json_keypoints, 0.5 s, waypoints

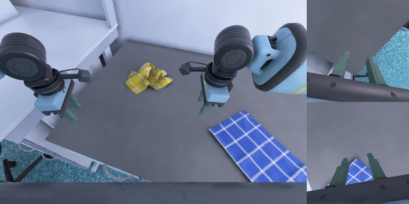R 453 -163 891, 0 0 -100, 100 -10 0, 41. L 429 255 889, 0 0 -100, -100 -9 0, 38. Base. Head 0 54. Camera 199 1 1265, 58 0 -81, 0 -100 0
{"right": {"points": [452.8, -163.2, 1011.0, 422.3, -160.2, 891.0, 483.1, -166.2, 891.0]}, "left": {"points": [428.5, 255.8, 1009.2, 399.7, 252.6, 889.2, 457.9, 258.0, 889.3]}, "base": [0.0, 0.0, 0.000], "head": [-0.001, 0.951]}

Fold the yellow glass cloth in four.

{"right": {"points": [452.7, -164.2, 1010.9, 422.2, -160.8, 891.0, 483.0, -166.7, 890.9]}, "left": {"points": [428.5, 255.0, 1009.4, 399.5, 252.0, 889.4, 457.7, 257.4, 889.5]}, "base": [-0.1, 0.7, 0.019]}
